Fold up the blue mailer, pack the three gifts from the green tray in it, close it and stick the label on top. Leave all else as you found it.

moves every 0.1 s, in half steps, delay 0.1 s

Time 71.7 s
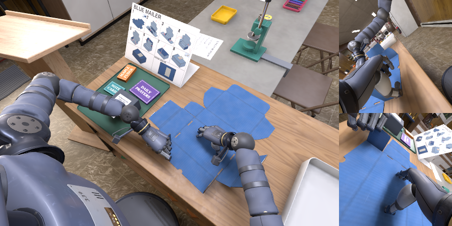C558 R534696331499600503435498576096t515490622i521606624m504607625r487607621l472604602e556640235 L487689315527594479426534558025t516481606i516425607m506457574r490460566l478461560e385629360

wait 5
Rt500502501
L502502502
Rm501489503 L508502508
L515500515
L517496515
L513492513
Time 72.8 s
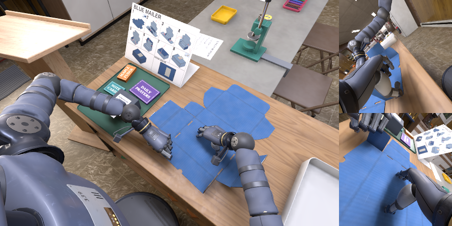C558 R534696331499600503435497576096t515491623i521606624m504606626r487607621l472604602e556641235 L488689317527594478426535558025t516481606i516425607m506457574r490460566l478461560e386629360

Rt500501500 L510486510
L511482513
Rm501490502 L515478517
L519476519
Rm501490501 L523476523t498500500
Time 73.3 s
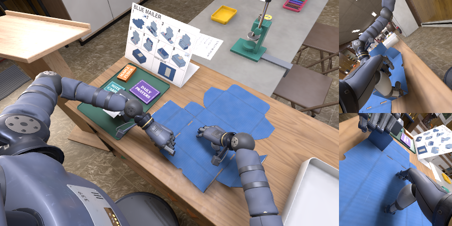C558 R534696331499600503435497576096t515491622i521606624m504606626r487607621l472604602e556641235 L490685319527594479426535558026t518482606i516425607m506457574r490460566l478461560e387628361

L527476527
L529480529
L531482529t496500500
L533488532t495500500
L533492532t494500500
